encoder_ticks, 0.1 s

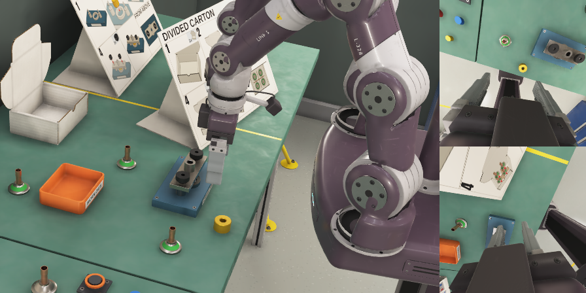R joints 11 13 16 121 -2 30 64, 363 -250 145, -1 -1 -100, -96 -28 1, 39. L joints -28 10 12 119 0 40 28, 341 43 191, 0 0 -100, 0 -100 0, 94. Torso joints 706. Base. Camera 276 1213 948, 5 -85 -52, -98 -13 12
2170,2195,2233,3422,2030,2392,2778,39,1735,2157,2180,3402,2047,2501,2361,94,706,0,0,2048

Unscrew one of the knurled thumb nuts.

2128,2219,2238,3397,2039,2388,3058,39,1734,2159,2181,3401,2043,2501,2365,94,706,0,0,2048
